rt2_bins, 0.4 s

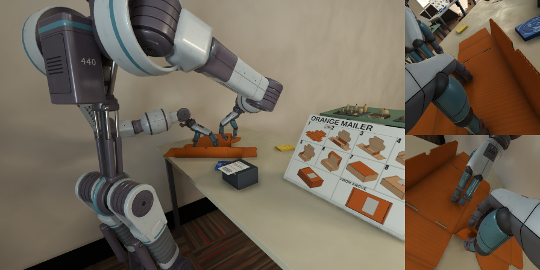R 739 -67 65, 11 -5 -99, -31 95 -9, 30, tips 22 33 153, 30 83 155, 6 83 154. L 616 50 19, 2 -2 -100, -47 88 -2, 115, tips 22 14 152, 30 -123 155, 6 -120 152. Base. Camera -433 -581 481, 82 50 -29, 50 -86 -9

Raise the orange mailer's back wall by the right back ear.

0 128 128 128 128 128 128 221 127 133 128 128 123 128 128 123 128 128 128 128 128 128 128 41 128 128 128 128 128 128 128 128 128 128 128 128
